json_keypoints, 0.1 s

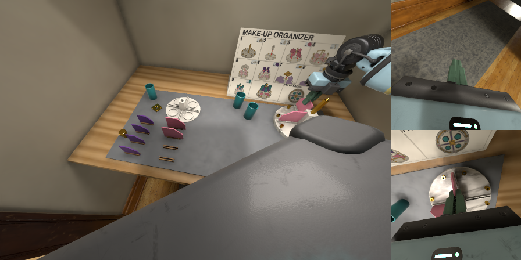R 352 -636 897, 1 0 -100, -53 -85 -1, 3. L -161 267 388, -82 0 -57, 0 100 0, 0. Base. Head -25 56. Camera 182 -30 1289, 51 -24 -83, -42 -91 0
{"right": {"points": [351.1, -636.0, 1016.9, 358.5, -626.0, 897.0, 346.3, -645.5, 896.8]}, "left": {"points": [-62.6, 267.1, 456.9, -161.1, 277.5, 388.4, -161.2, 257.5, 388.4]}, "base": [0.0, 0.0, 0.000], "head": [-0.437, 0.977]}

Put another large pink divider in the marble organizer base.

{"right": {"points": [349.6, -635.4, 1013.2, 355.3, -626.2, 893.3, 344.7, -643.2, 893.1]}, "left": {"points": [-62.6, 267.1, 456.9, -161.0, 277.7, 388.4, -161.1, 257.2, 388.4]}, "base": [0.1, 0.2, 0.000]}
